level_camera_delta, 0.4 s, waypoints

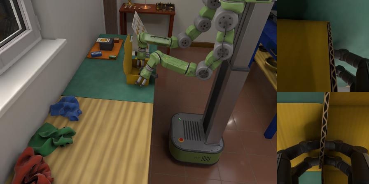R 34 870 1422, -5 100 0, -11 0 -99, 0, tips 18 -10 130, 18 5 130, -18 7 130, -18 -8 131. L 14 865 1192, -47 88 7, -12 1 -99, 7, tips 19 13 128, 18 -10 128, -18 -10 128, -18 12 128. Base. Camera 877, 1 62 78, 100 -2 0

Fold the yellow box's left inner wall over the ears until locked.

R498502500501500500500t500503498i500495497m500495498r500505498 L500500502500500500497t500499500i500501500m500501500r500495500 B500500500
